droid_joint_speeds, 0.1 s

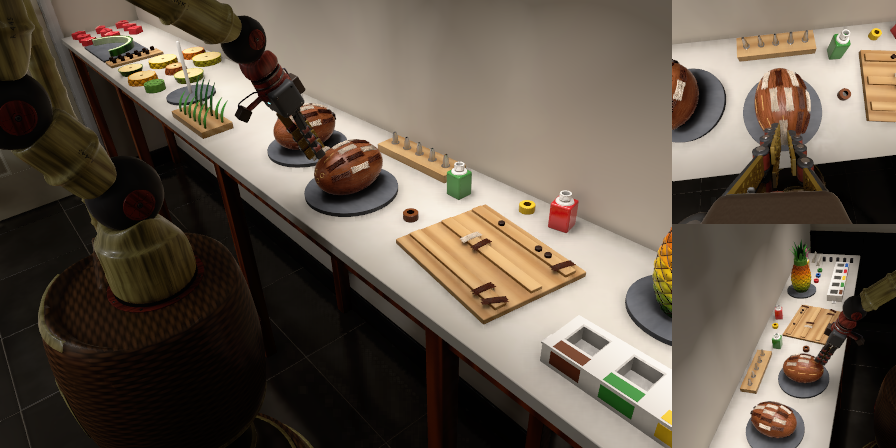R joints -16 -30 34 126 -9 28 17, 419 90 989, 40 4 -92, 10 -100 0, 11. Torso joints 129. Base. Camera 48 -921 1510, 30 77 -55, 90 -43 -11

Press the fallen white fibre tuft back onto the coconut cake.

[0.06, 0.03, 0.03, 0.00, 0.11, -0.16, -0.31, 0.94, 0.000, 0.000, 0.000, 0.00]
